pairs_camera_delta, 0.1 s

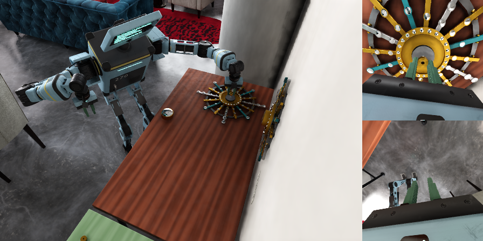R -496 -41 1282, 0 68 74, -82 43 -39, 26. L 338 -185 1578, 0 67 74, 100 6 -5, 25. Base. Camera 1120, 0 -67 -74

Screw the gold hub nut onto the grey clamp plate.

R: position x=+0 y=+0 z=+0 | L: position x=+1 y=+5 z=+5 rotation rx=+0.0 ry=-0.1 rz=+0.1 grip=-25 | base forward=+0 left=+0 turn_left=+0.0
